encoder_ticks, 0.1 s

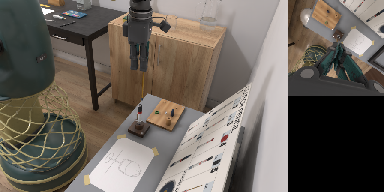R joints 136 29 56 93 -51 -82 -144, 747 -108 279, 0 0 -100, 21 -98 0, 2. Torso joints 458. Base. Camera 997 -677 642, -29 73 -62, 91 40 4
3599,2380,2681,3106,1467,1111,414,2,458,0,0,2048

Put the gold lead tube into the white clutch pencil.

3601,2391,2675,3112,1462,1112,409,0,458,0,0,2048
